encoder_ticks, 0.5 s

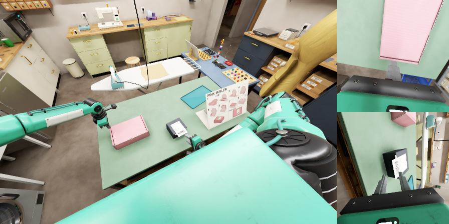R joints 46 64 -122 126 -41 -70 28, 363 -291 103, 81 8 -58, 57 5 82, 34. L joints 84 26 -116 78 90 -62 -35, 648 162 151, 0 1 -100, -100 -2 0, 0. Torso joints 824. Base. Head -25 52. Camera 123 -34 808, 56 -27 -79, -43 -90 0
2574,2778,656,3487,1578,1254,2365,34,3008,2343,729,2938,3078,1347,1646,0,824,0,0,2048,1759,2637

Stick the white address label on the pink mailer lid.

2605,2740,675,3420,1626,1300,2377,38,3008,2343,729,2937,3077,1348,1646,0,825,0,0,2048,1759,2637
